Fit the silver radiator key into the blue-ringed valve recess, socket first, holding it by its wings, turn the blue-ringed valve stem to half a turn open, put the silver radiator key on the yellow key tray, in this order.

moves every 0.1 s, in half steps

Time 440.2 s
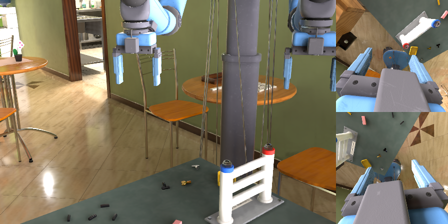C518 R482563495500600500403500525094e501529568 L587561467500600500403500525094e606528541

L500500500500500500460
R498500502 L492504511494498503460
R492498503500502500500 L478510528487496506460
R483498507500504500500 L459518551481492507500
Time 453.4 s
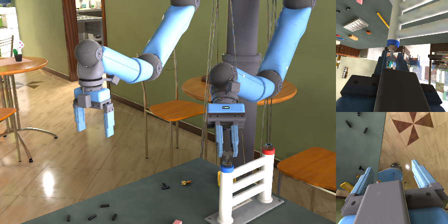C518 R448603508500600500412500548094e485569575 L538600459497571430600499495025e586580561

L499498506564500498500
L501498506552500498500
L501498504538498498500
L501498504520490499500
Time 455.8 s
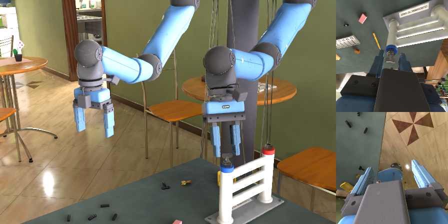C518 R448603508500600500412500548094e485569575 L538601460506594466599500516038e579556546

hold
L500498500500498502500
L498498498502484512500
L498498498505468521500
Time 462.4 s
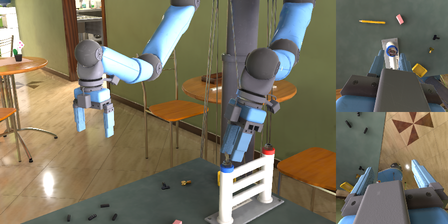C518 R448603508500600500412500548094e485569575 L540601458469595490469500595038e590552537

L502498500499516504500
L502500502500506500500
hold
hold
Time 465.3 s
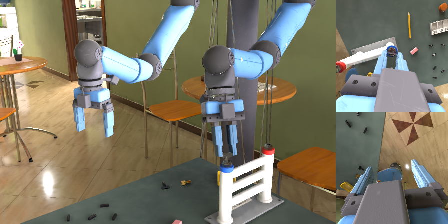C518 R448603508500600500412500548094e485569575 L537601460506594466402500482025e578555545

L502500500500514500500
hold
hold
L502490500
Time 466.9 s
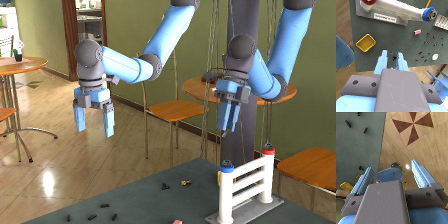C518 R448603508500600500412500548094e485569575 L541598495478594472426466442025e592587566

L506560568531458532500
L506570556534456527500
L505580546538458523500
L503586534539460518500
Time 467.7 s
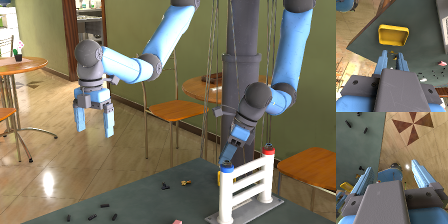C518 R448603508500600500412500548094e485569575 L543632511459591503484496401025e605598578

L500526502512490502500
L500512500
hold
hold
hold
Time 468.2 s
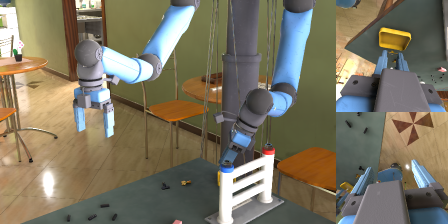C518 R448603508500600500412500548094e485569575 L543634511458591505487500401025e605597577

hold
L502516500500498500500
L502532500
L502528500
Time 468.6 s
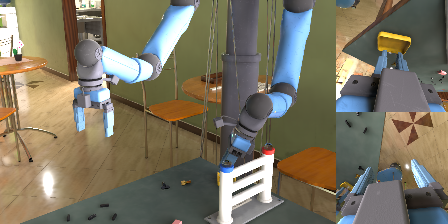C518 R448603508500600500412500548094e485569575 L543639511458591505488500401025e605598578

L502516500
L506510499
L510510500
L510510500
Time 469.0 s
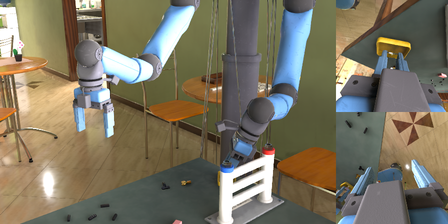C518 R448603508500600500412500548094e485569575 L545641511458590505488499401025e606598578

L508512501
L506512499
L504508499
L502504500
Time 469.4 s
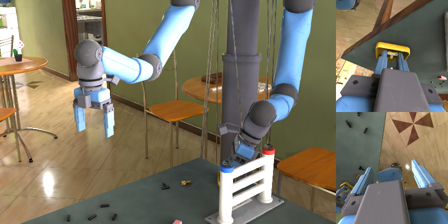C518 R448603508500600500412500548094e485569575 L546643511458590505488500401025e607599579

hold
hold
hold
L500500500502500500510
L500500500502500500509
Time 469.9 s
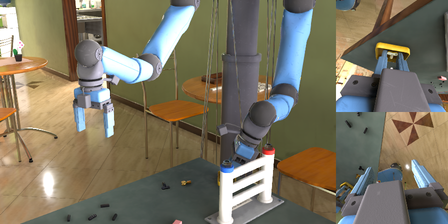C518 R448603508500600500412500548094e485569575 L546643511458591505488500401025e607598579

hold
hold
hold
hold
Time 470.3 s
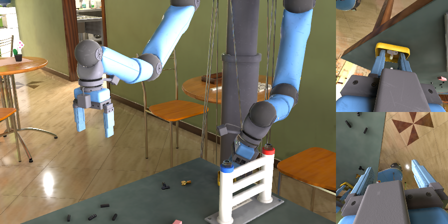C518 R448603508500600500412500548094e485569575 L546644511458591506488501401034e607598578

L500488500
L500470500
L499448504
L493428509
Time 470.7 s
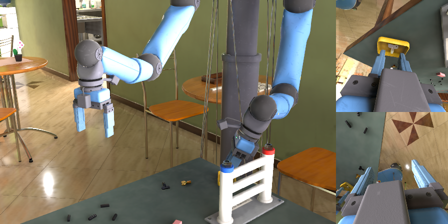C518 R448603508500600500412500548094e485569575 L546637511458590506488500401034e606598578

L486420516500500500540
L483422521500500500540
L485436521500500500540
L488456516500500500540
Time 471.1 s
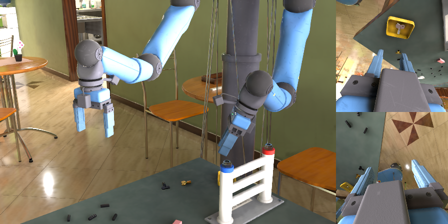C518 R448603508500600500412500548094e485569575 L542621515458591505488500401051e604597577

L493478509500500500540
L496492503500500500529
hold
hold
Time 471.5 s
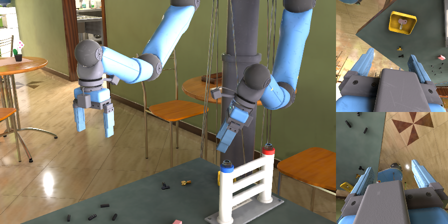C518 R448603508500600500412500548094e485569575 L541618516458591505488500401093e603597577

hold
hold
hold
hold
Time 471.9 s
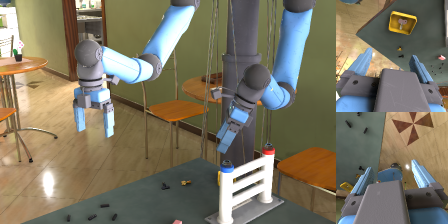C518 R448603508500600500412500548094e485569575 L541618516458591505488500401094e603597576

hold
hold
hold
hold
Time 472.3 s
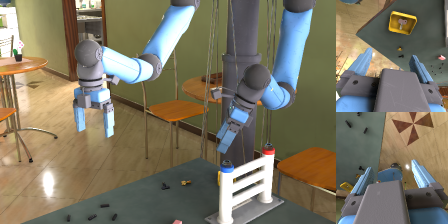C518 R448603508500600500412500548094e485569575 L541618516458591505488500401094e603597576

done
